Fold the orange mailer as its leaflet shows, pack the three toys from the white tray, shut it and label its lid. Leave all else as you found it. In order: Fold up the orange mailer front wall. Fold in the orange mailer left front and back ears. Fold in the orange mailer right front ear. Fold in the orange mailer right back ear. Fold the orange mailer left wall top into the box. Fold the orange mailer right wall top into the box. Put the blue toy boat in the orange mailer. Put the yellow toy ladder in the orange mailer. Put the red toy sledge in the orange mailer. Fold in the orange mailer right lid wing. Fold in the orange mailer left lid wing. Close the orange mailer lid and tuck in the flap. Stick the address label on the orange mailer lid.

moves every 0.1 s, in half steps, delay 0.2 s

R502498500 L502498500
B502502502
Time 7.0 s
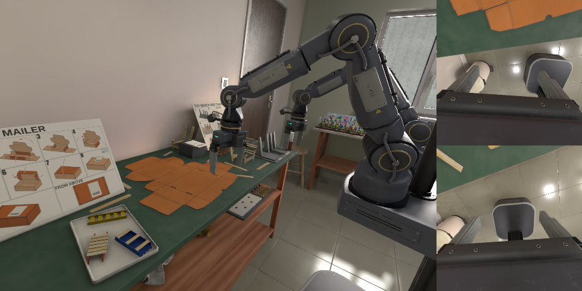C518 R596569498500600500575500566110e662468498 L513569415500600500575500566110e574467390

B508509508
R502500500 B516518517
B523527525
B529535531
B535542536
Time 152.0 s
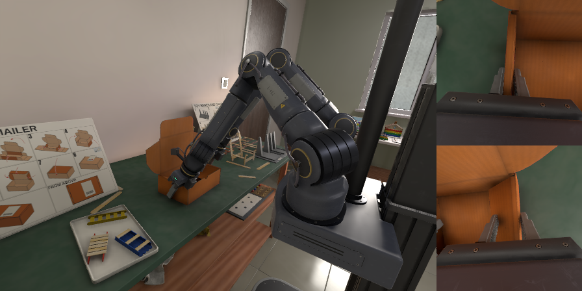C518 R492599477461591511552512585041e556479474 L465609433454587517553511584016e530490429

R500512500515502504490e486508484
R502520502529502507490e466504421
R504516503531500502500e468506415
R507510509526500497500
R508506513521502493500
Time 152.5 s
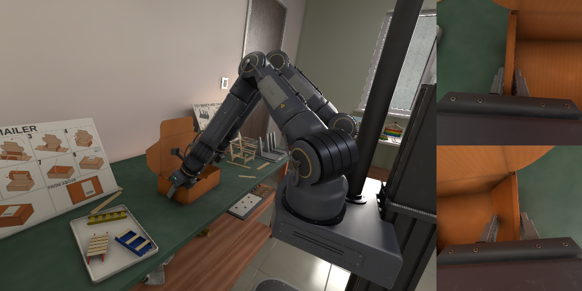C518 R492601477459589520552505585040e554481472 L465609433454587517553511584016e530490429

R508502513515500492500
R505498509507500495493
R505496509
hold
R503498506 L500518500
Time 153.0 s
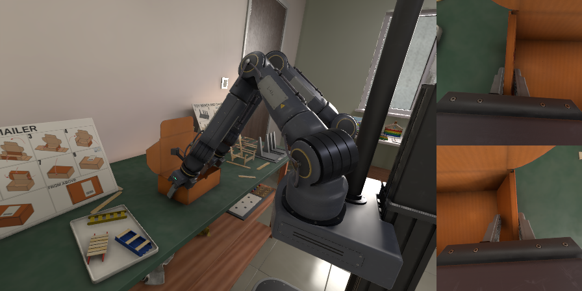C518 R493603479462586534552489585031e551483464 L465609433454587517553511584016e530490429

hold
hold
hold
hold
R500496500495500505500
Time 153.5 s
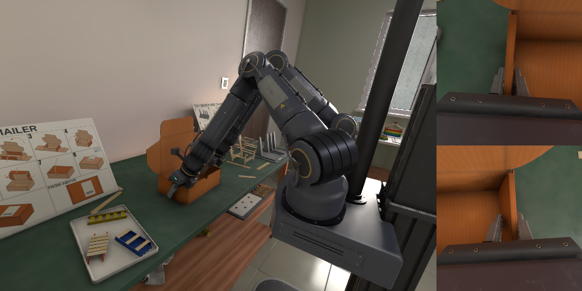C518 R494603480462586533552490585025e551482465 L465609433454587518553511584016e530490429

R498494496487500510500
R500494500493502505500
R502496504
hold
hold
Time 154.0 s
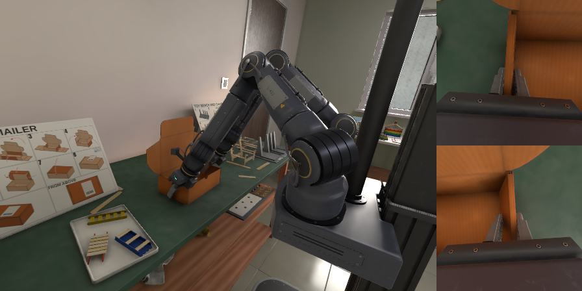C518 R493602479459587528552497585024e552481467 L465609433454587517553511584016e530490429

R502500504502500500500
hold
R502498502
R502498502502500498484
R502498500506500497500
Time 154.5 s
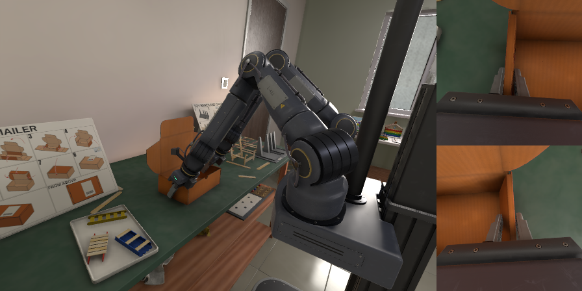C518 R493602480459587529552497585024e553481467 L465609433454587517553511584016e530490429

R502500500508500497500
R502500502507500495500
R502500504505500495500
R505498505506500497500
R505498505506502497500
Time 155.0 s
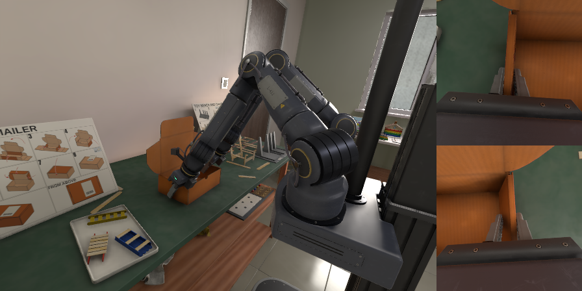C518 R493602480461586532552492585024e552481465 L465609433454587518553511584016e530490429

hold
R502502500507500495500
hold
hold
hold
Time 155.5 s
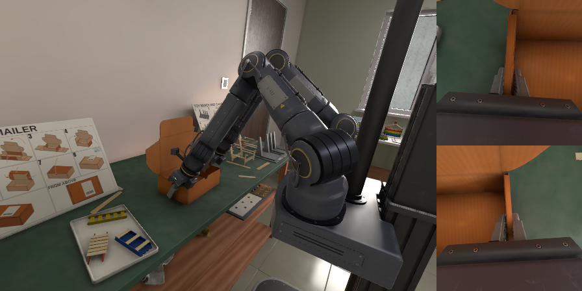C518 R494601481462586533552491585011e552481465 L465609433454587518553511584016e530490429

hold
R502514502506500497510
R504528503506500497503
R506540503
R506550503
R507558505
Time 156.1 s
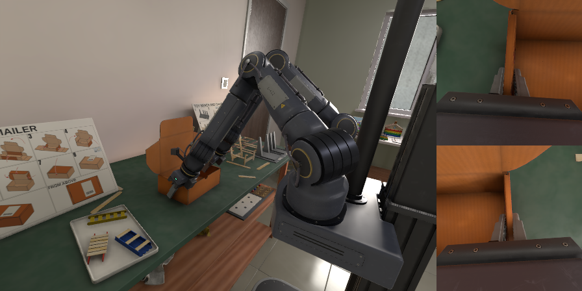C518 R494602481461586533551490585012e552482465 L465609433454587517553511584016e530490429

R498528504
R504526502
R504526502
R502526502
hold
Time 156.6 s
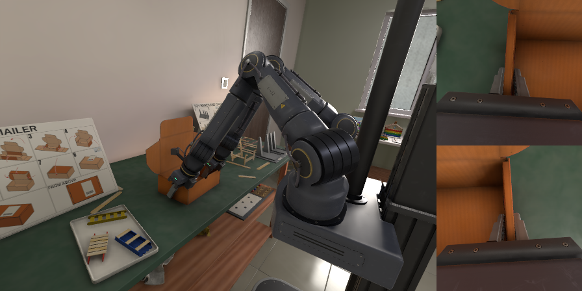C518 R494608481462586534552489585016e548487464 L465609433454587517553511584016e530490429

R502522502
R500518502
hold
hold
R498502500500502504508 L500504502504500502508
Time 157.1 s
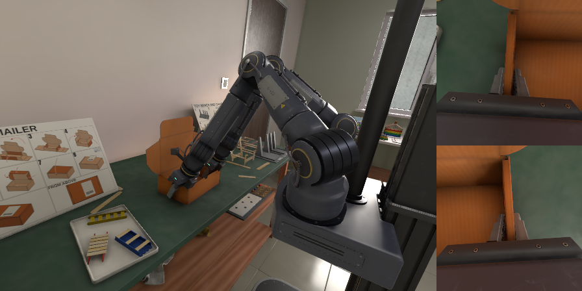C518 R494609481463587533552489585016e548487464 L465609433454587517553511584016e530490429

R500484496495502505500 L502486502508500499500
R511446491490502501500 L512460497505498491500
R526410483485500494493e569434556 L527438489500500484500
R532402480483494490479e582440583 L528426485498500484500
R531416490482488488500 L523428487498500484500e439444328
